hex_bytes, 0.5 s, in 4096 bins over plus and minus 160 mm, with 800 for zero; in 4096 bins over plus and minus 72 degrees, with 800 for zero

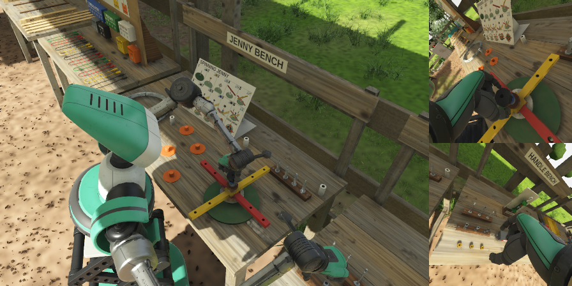R 279 797 376, 1 100 0, 95 0 31, 42, tips 15 7 125, 15 86 125, 6 43 74, -10 41 65, -21 39 59. L 75 916 823, 0 100 0, 31 0 -95, 35, tips 15 -12 124, 15 -81 125, 7 -44 74, -10 -40 66, -21 -39 60. Base. Camera 1081, 0 67 74, 100 0 0

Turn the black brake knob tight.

80080080080080080090D8008008008008008008008008008008008008008008008008047F98027FF7D4E4D8037A280180B86A801800800800800800800800800800800800800
